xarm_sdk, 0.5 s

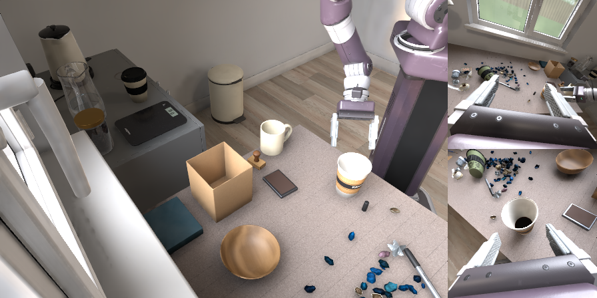R 265 -348 126, 71 0 -71, -1 -100 -1, 94. L 397 9 338, 51 -81 -29, -82 -56 10, 94. Camera 1016 -577 781, -72 -14 -68, -15 99 -5
right.set_servo_cartesian([264.8, -347.8, 125.9, -179.3, -44.9, -1.1])
right.set_gripper_position(850)
left.set_servo_cartesian([397.1, 8.7, 338.3, 160.4, -71.9, -37.2])
left.set_gripper_position(850)

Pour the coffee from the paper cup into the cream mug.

right.set_servo_cartesian([314.0, -347.4, 78.1, -179.6, -44.5, -1.4])
left.set_servo_cartesian([397.7, 8.6, 338.0, 160.2, -72.0, -37.1])
